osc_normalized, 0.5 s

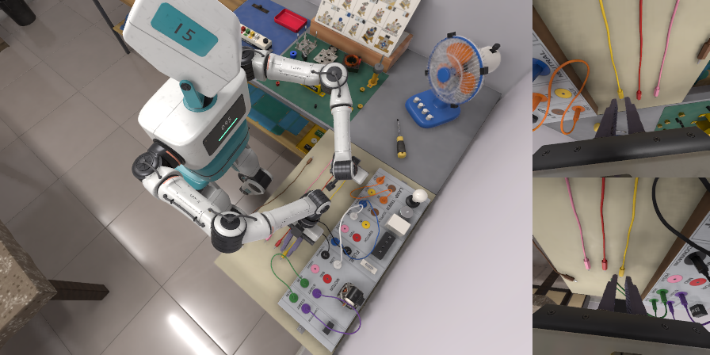R 482 -182 46, -8 -57 -82, 99 -14 0, 18. L 540 246 47, 7 57 -82, -99 13 0, 18. Base. Camera 564 -332 1096, -26 31 -91, 84 54 -6

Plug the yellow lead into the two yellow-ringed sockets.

[-0.006, -0.018, -0.080, -0.007, 0.002, 0.000, 0.72, 0.002, 0.021, -0.078, 0.000, 0.000, 0.000, 0.72, 0.000, 0.000, 0.000]
